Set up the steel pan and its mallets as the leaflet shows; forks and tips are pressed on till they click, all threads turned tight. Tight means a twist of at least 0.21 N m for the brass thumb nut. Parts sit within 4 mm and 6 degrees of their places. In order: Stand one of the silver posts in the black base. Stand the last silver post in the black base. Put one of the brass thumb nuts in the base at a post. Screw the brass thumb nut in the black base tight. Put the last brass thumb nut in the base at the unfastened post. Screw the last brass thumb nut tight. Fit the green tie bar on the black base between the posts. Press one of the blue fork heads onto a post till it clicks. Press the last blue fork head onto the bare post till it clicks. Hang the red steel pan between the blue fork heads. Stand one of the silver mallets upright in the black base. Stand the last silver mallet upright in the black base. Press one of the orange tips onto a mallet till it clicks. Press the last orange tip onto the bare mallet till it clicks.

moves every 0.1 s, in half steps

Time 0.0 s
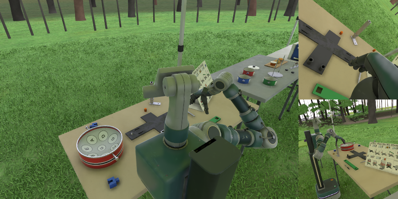C531 R565640460499600501443499582096t515488623i521606624m504606625r487607622l472604602e626650407

R499500498
hold
Ri501500500r500489501l500498501
R498498500i502500500m501500500r500458494l502476507
Rm502500500r502436467l506446496
Rm502500500r503448447l507438468
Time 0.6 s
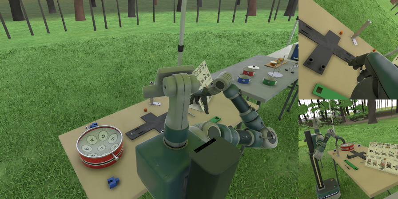C531 R565640460499600501443499582096t515488623i523605624m505606625r488564614l474578609e626650407

Ri501500500r502475456l504461454
Rl502488462
Rl500500484
Rr500501495l501500495
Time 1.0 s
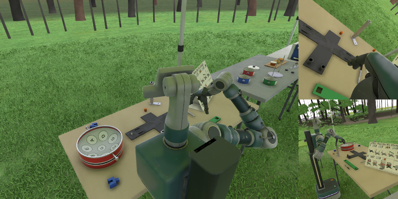C531 R565640460499600501443499582096t515488623i524605624m506606625r490539571l479539562e626650407

Rr500500498 B500498502
Rr500500498 B501493506
Rr500500498l500501499 B501485512
Rr500500498 B502477518
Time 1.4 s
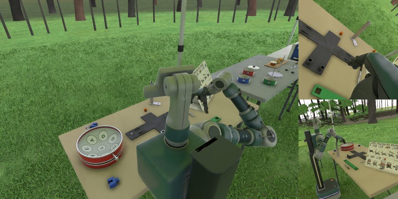C531 R565640462500600501442499581096t515488623i524605624m506606625r490539568l479539560e627650410

Rr500501499 B502470524
Rr500501499 B503465530
B504460534
B505456537
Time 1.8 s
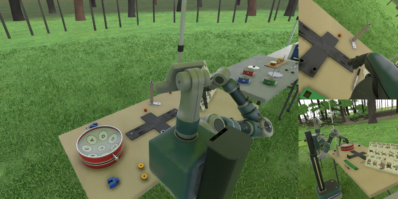C531 R566640474499600501436499576096t515488623i524605624m506606625r490540566l479539560e633650427

B505452539
B505451541
B505450541
B505451541
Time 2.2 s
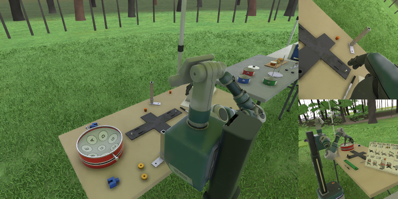C531 R567640492499600501427499568096t515488623i524605624m506606625r490540566l479539560e638650453

B505452540
B505456538
B504459534
B503464530
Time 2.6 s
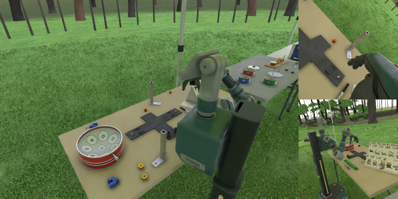C531 R565640509499600500420499560096t515488623i524605624m506606625r490540566l479539560e640650478

B503470525
B502476520
B501483514
B500491508
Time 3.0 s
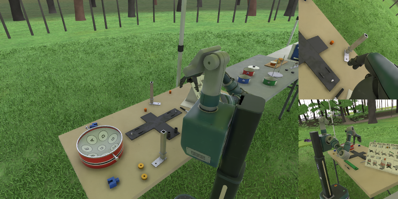C531 R563640518499600500416499555096t515488623i524605624m506606625r490540566l479539560e640650492

hold
hold
hold
hold
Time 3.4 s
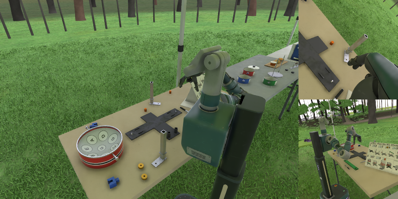C531 R562640518499600501416499554096t515488623i524605624m506606625r490540566l479539560e640650493

hold
R489516487500472500500t500505501i500492501m500495500
R478532474500446500500
R473540468500434500500t500504501i500493501m500495500
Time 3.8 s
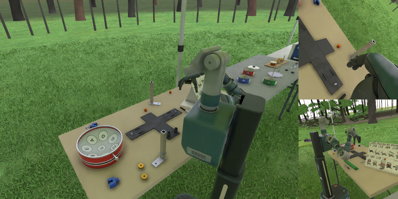C531 R560643516499600500407499538094t515492624i524599625m506603625r490540566l479539560e640652492

R473540468500432500500t500507500i500495500m500495500
R473542468500432500500i500495500m500495500
R473542468500432502500m500495500e500496502
R473540468498432501500t500506500i500496500m500495500e495490511
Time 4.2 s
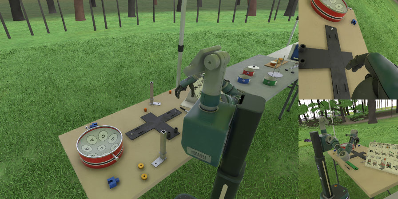C531 R555652510499600500401499489082t515498624i524593626m506597625r490540566l479539560e639653492

R474540471498432500500t500507500i500496500m500495500e491484520
R474540471500432500500t500507500i500496500m500495500e487480526
R475540469500434500500t500506500i500496500m500495500e484474529
R473540468500434502500t500506500i500496500m500495500e481466534
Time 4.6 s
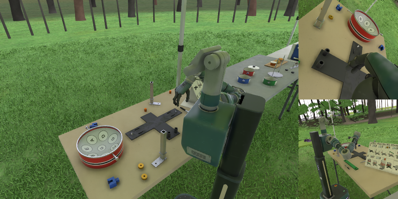C531 R550661504500600500417500444069t515506624i523588625m506591625r490540566l479539560e636648497

R472540470500432502500t500506500i500496500m500495500
R475540469500432500500t500505500i500495500m500495500
R475538469500434500500t500505500i500495500m500495500
R475540469500434502500t500504500i500495500m500495500
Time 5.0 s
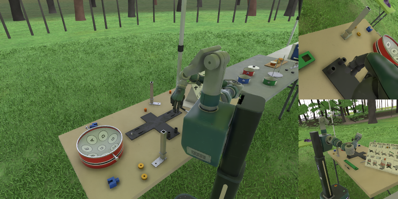C531 R544669498501600500453500412057t515512624i523582625m506585625r490540566l479539560e630637507

R474540471500432502500t500504500i500495500m500495500
R474542471500432502500t500504500i500495500m500495500
R476544471500436500500t500504500i500495500m500495500e408406547
R484550475500450500500i500495500m500495500e417434533
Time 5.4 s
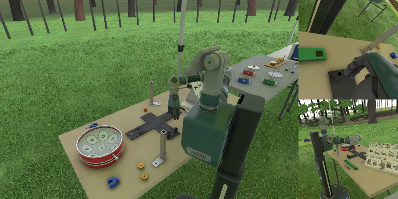C531 R538679492501600500500500400046t515517624i523576626m506579625r490540566l479539560e613616519

R488550483500468502500t500503500i500495500m500495500e433458520
R496532491500484502500t500503500i500495500m500495500e469472509
Rt500504500i500495500m501495500
Ri500495500m501495500
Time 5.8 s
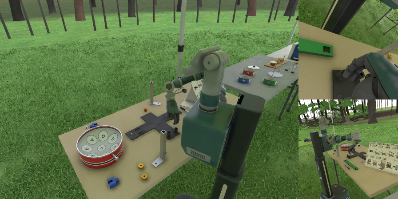C531 R537686490501600500515499401036t515520624i523570626m506572625r490540566l479539560e604609521

Rt500504500i500495500m500495500
Rt500504500i500494500m500495500
Rt500504500i500494500m500495500
Rt500504500i500494500m500495500
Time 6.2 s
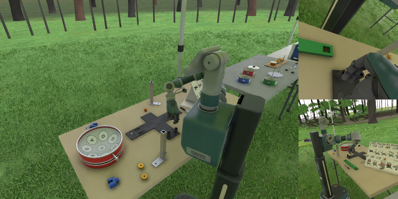C531 R537686490500600499515499401025t515525624i523563626m506566625r490540566l479539560e604609521

R499498496t500504500i500494500m500495500
Rt500504500i500494500m500495500
Rt500504500i500494500m500495500
Rt500504500i500494500m500495500
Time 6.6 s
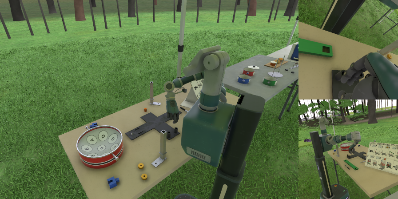C531 R537686490500600500515499401014t515529624i524556626m506560625r490540566l479539560e604609521

Rt500504500i500494500m500495500
Rt500505500m500495500
Rt499505500i500497499m500494500
Rt499505500m500495500
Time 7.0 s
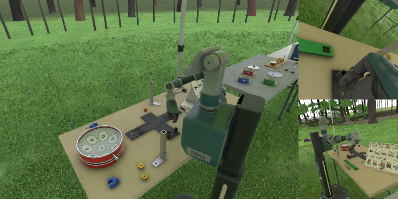C531 R537686490500600500515499401003t515535624i524550626m506554626r490540566l479539560e604609521

Rt500505500
R500502498t500505500
R502514500t500505500
R503528505t500501500
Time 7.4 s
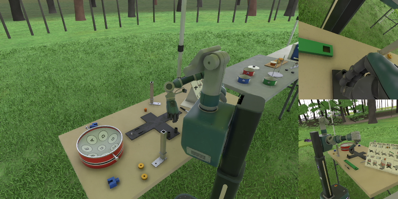C531 R537687490500600500515499401000t515540625i524550625m506551626r490540566l479539560e603609522

R503538505t501512496i498494498m499494497r500500499l500500499
R502542500t503528487i496486494m498486492r500500497l500500497e480492505
R501538496t504533482i495484492m498484490l501500497e478488505
R500532494t503523489i496489495m499489494r500500497l501501497e476486504
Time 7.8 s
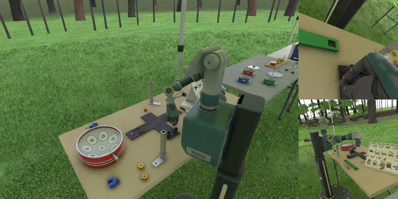C531 R537695491500600500515499401000t516544623i525548625m507548625r490540564l478539557e599608523

R502520484t502512494i497495498m498495497r500500497l501501498e483486502
R505506472t501503498i499498499m500499499l501501498e492488500
R507498465t501498500i501499500m502502501r500500497l500500498e498494500
R508498461i501500500l500500498
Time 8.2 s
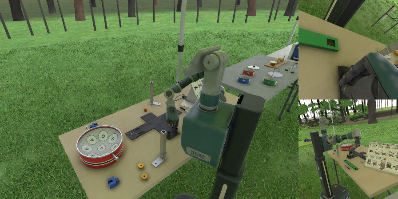C531 R537697487500600500515500401000t515542623i524550625m505545623r490540561l479541555e596605523

R513500456t500501499m500505502r500501498
R518502453
R520502445i501504501r500501500l500500501
R521502441r500501501
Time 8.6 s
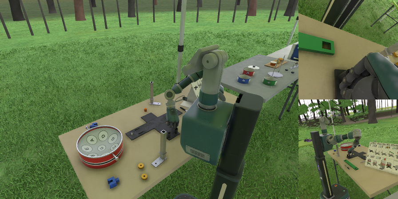C531 R537697483499600500514500401000t513536624i521541622m505543622r490541559l478540553e595605523

R519502451t502506498i503510504m500507503
Rt502507498
R515504489t502507498i504512504
R511500507
